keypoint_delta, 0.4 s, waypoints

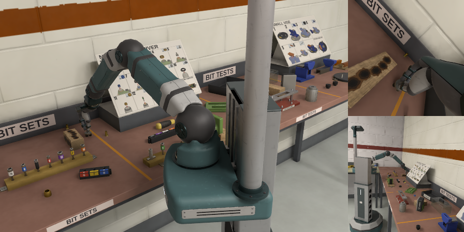R -430 646 1396, 0 100 0, -65 0 76, 4, tips 15 36 124, 21 54 125, 4 55 125. Base. Camera 690, -2 40 92, 100 4 0

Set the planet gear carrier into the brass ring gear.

R501470500496501503502501496t501507498i500496498m500497498 B500500500
